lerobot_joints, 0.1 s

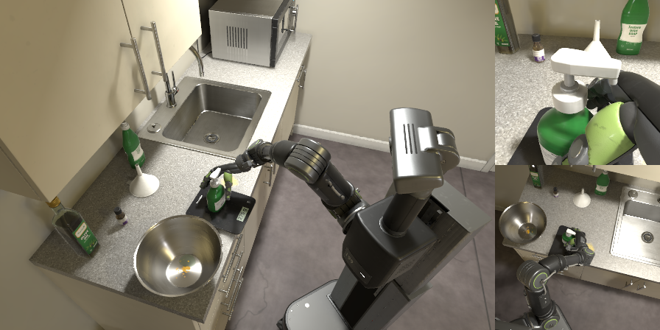R joints 149 4 -70 123 103 -61 -66, 372 -454 92, 54 38 -75, 58 -82 0, 83, tips 16 -2 113, 25 100 110, 6 102 115, -12 102 110, -29 97 91. Torso joints 737. Camera 597 220 987, -31 -60 -73, -89 46 0
{"j1.pos": 149.2, "j2.pos": 3.8, "j3.pos": -70.2, "j4.pos": 123.3, "j5.pos": 103.0, "j6.pos": -60.9, "j7.pos": -66.0, "grip.pos": 100, "thumb_x.pos": 16.3, "thumb_y.pos": -2.1, "thumb_z.pos": 113.4, "index_x.pos": 24.7, "index_y.pos": 100.2, "index_z.pos": 109.5, "middle_x.pos": 6.1, "middle_y.pos": 101.7, "middle_z.pos": 114.6, "ring_x.pos": -11.7, "ring_y.pos": 102.3, "ring_z.pos": 109.8, "little_x.pos": -29.1, "little_y.pos": 97.0, "little_z.pos": 91.1, "t1.pos": 736.8}

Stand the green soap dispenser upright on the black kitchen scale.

{"j1.pos": 149.6, "j2.pos": 3.7, "j3.pos": -71.3, "j4.pos": 123.0, "j5.pos": 101.7, "j6.pos": -61.5, "j7.pos": -65.4, "grip.pos": 99, "thumb_x.pos": 16.4, "thumb_y.pos": -2.2, "thumb_z.pos": 113.4, "index_x.pos": 24.6, "index_y.pos": 100.6, "index_z.pos": 110.2, "middle_x.pos": 6.0, "middle_y.pos": 102.0, "middle_z.pos": 114.6, "ring_x.pos": -11.6, "ring_y.pos": 101.8, "ring_z.pos": 110.4, "little_x.pos": -28.8, "little_y.pos": 97.2, "little_z.pos": 91.1, "t1.pos": 736.8}
